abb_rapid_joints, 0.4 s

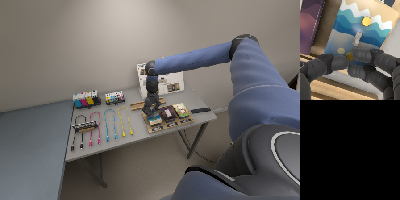R joints 92 59 -110 112 -72 -7 47, 651 -394 921, 0 0 -100, -8 100 0, 1, tips 0 -13 158, 15 13 160, -15 7 158. Torso joints 816. Base. Head -32 43. Camera 127 -52 1637, 62 -38 -69, -53 -85 0
MoveAbsJ [91.5,59.4,-110.3,112.4,-72.0,-6.7,47.1], vmax, fine, tool0;
g_MoveTo 1.0;
Set_thumb [0.0,-13.5,158.0];
Set_index [15.2,13.1,159.8];
Set_middle [-15.2,6.8,157.8];
Set_torso [816.5];
Set_base [0.0,0.0,0.0];
Set_head [-31.9,43.0];

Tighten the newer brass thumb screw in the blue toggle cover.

MoveAbsJ [88.9,60.3,-107.0,112.2,-73.3,-7.6,90.1], vmax, fine, tool0;
g_MoveTo 0.0;
Set_thumb [0.0,-6.3,155.1];
Set_index [15.2,6.1,156.8];
Set_middle [-15.2,5.6,157.2];
Set_torso [819.7];
